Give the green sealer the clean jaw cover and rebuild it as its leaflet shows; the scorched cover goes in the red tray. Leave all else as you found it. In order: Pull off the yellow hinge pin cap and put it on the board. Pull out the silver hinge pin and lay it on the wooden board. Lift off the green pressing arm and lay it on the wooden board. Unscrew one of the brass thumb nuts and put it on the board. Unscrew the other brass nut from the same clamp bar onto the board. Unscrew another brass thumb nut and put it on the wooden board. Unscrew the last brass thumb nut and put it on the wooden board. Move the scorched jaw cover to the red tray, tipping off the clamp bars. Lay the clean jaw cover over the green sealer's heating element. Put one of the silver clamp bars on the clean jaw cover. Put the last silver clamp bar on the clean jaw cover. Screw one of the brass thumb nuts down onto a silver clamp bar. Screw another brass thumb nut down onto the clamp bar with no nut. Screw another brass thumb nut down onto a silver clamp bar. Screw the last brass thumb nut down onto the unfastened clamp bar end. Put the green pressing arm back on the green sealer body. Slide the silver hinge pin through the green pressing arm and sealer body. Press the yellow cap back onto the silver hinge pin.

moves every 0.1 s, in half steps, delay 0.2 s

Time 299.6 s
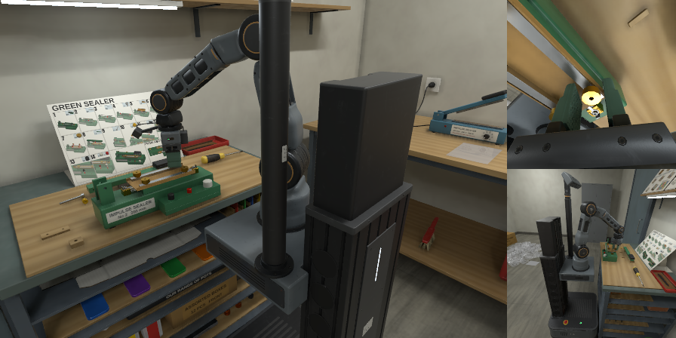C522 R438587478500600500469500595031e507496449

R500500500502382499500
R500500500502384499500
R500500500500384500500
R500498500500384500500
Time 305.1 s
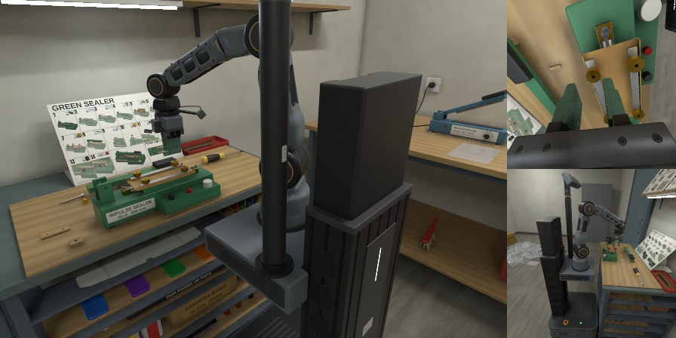C522 R437574479500600500563500422031e510496447

R468488518500396500500
R463500522500396500504
R457514525500394500500
R454524528500394500504
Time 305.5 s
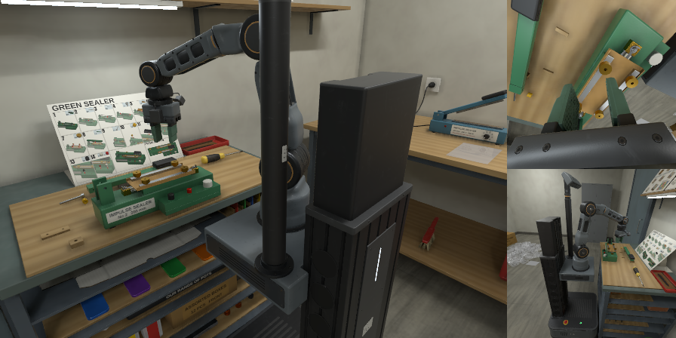C522 R432568482500600500600500492038e506496449

R448536530501394502500
R445546533501394502505
R443550534502396501500
R441552534502396501505
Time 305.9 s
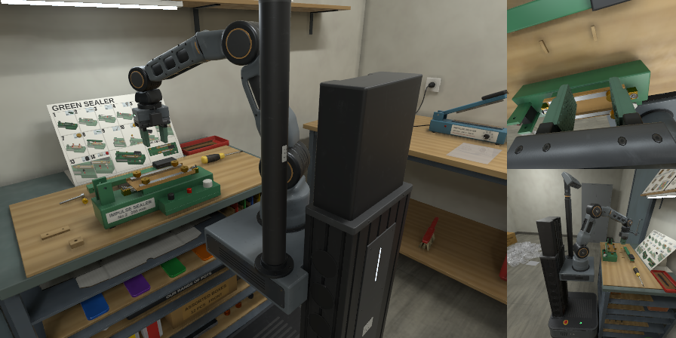C522 R423572487501600500581499559046e495500454

R441552534500394500500
R445552533500396500500
R457552525501402502500
R471552515501414502500
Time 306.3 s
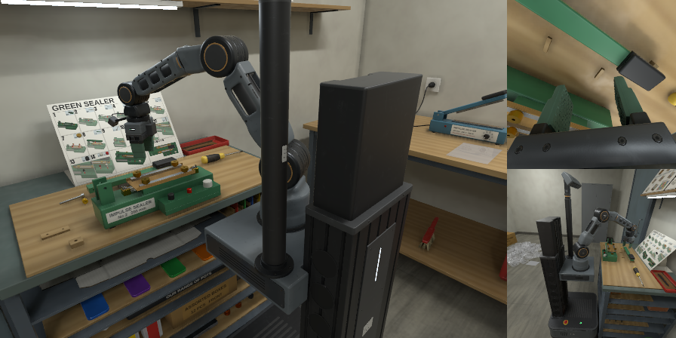C522 R410583494501600500513499599056e481508461

R484540509501438502500
R493526504501462502505
R500512500501482502500
hold
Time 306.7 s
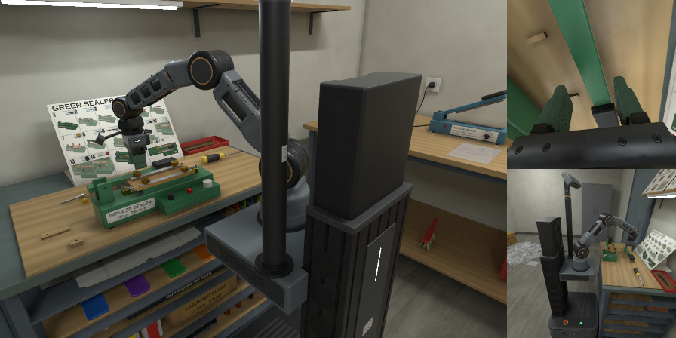C522 R401595499500600500442500582056e473515466

R500500500500500500500
R500500500500500500497
hold
hold
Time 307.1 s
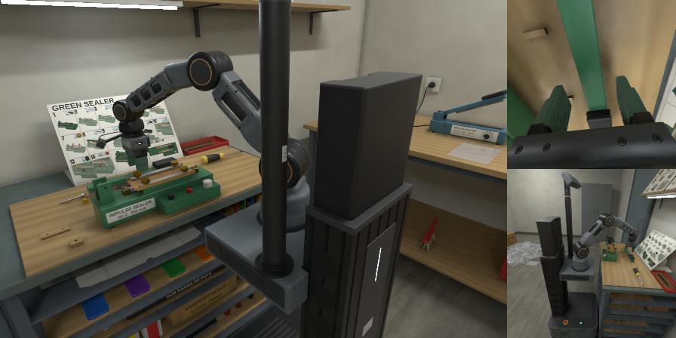C522 R401597499500600500436500577061e472515466

hold
R501506502500502500495
R501516502499502498492
R501528502
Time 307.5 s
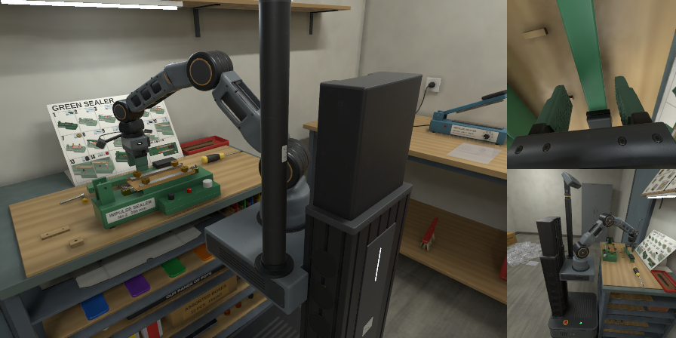C522 R401597499500600500436500577054e472515466

R498536501
R500530500
R500520500
hold
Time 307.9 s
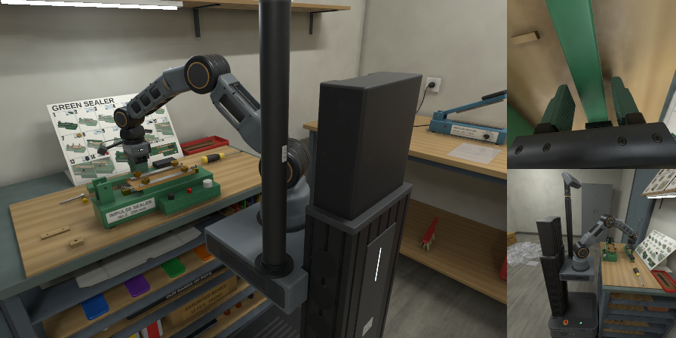C522 R401603500501600500436501577050e470517467

R500504500
R500500500500500500472
hold
hold
hold
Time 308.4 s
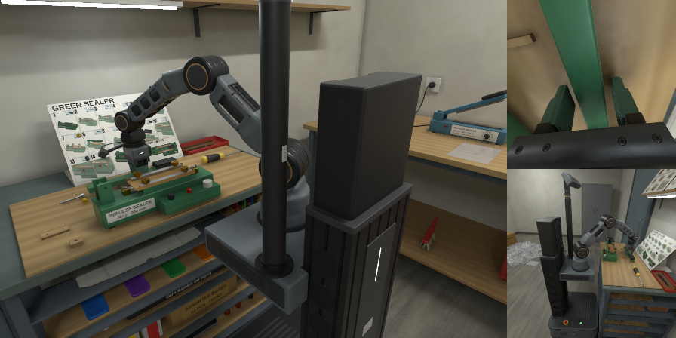C522 R401606500501600500436501577050e469518467

hold
hold
hold
hold
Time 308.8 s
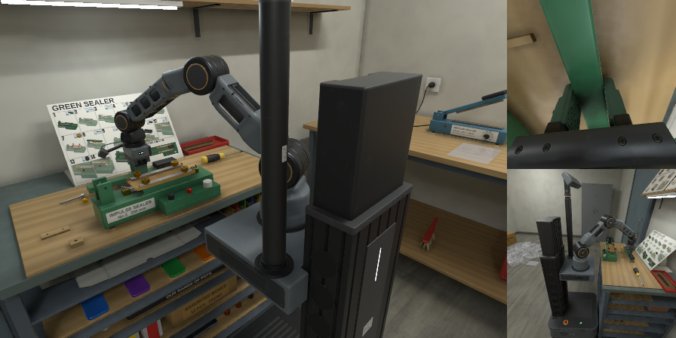C522 R401605500501600500436501577032e470518467

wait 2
R500486500
R502466499
R505436494498500499500
R509410487497500497500
R519398473496500495500
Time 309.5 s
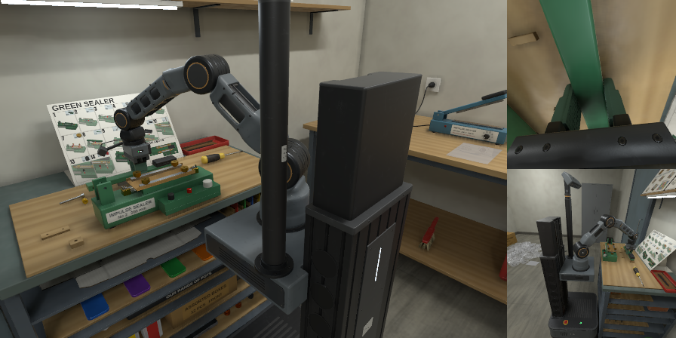C522 R401602500501600500436501577032e471517467

R532400455494500495500
R547420434492500494500
R559444418492500494500
R566472407494498493500
